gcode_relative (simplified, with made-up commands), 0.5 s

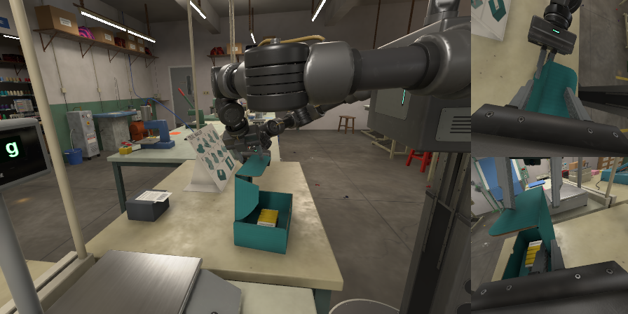R 540 -27 162, 6 94 -35, 100 -6 1, 7. L 534 15 234, -20 -53 -82, -98 5 20, 61. Base. Camera 418 744 454, 22 -93 -28, -98 -22 -3

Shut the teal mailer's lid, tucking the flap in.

T1 G91 G1 X-30.6 Y2.6 Z-8.7 A-2.2 B-22.2 C0.5 S6.5
T2 G91 G1 X-43.7 Y2.5 Z-34.8 A-0.8 B-10.4 C-1.3 S36.5
